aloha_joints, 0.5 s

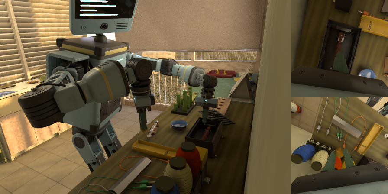R joints 90 70 -66 122 -88 102 -156, 374 -342 289, 0 0 -100, -44 90 0, 26. L joints 92 9 -89 48 -82 74 -65, 590 38 144, -6 -30 -95, -98 20 0, 0. Torso joints 493. Base. Camera 591 -940 609, -30 90 -32, 95 30 -6
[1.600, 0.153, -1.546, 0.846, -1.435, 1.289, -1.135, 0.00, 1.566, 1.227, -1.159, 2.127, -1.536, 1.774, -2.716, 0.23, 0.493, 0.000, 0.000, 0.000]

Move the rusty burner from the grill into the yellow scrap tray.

[1.600, 0.151, -1.546, 0.841, -1.435, 1.289, -1.137, 0.35, 1.566, 1.226, -1.159, 2.126, -1.536, 1.774, -2.716, 0.00, 0.493, 0.000, 0.000, 0.000]
